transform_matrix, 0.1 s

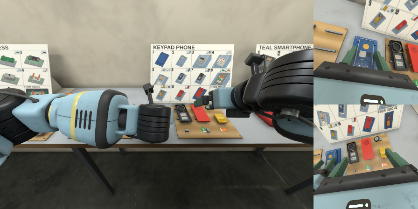R 551 -194 115, 75 0 -67, 0 -100 0, 110. L 595 6 37, 82 0 -57, 0 -100 0, 55. Base. Head 0 35. Camera 263 0 315, 82 0 -58, 0 -100 0
right matrix: 0.665 0.000 0.747 0.551 0.000 -1.000 0.000 -0.194 0.747 -0.001 -0.665 0.115; gripper: 0.110
left matrix: 0.575 -0.003 0.818 0.595 0.000 -1.000 -0.003 0.006 0.818 0.002 -0.575 0.037; gripper: 0.055
base: 0.000 0.000 0.000
head: 0.001 0.615

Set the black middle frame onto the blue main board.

left matrix: 0.575 -0.002 0.818 0.595 0.000 -1.000 -0.003 0.006 0.818 0.002 -0.575 0.041; gripper: 0.062
head: -0.001 0.616
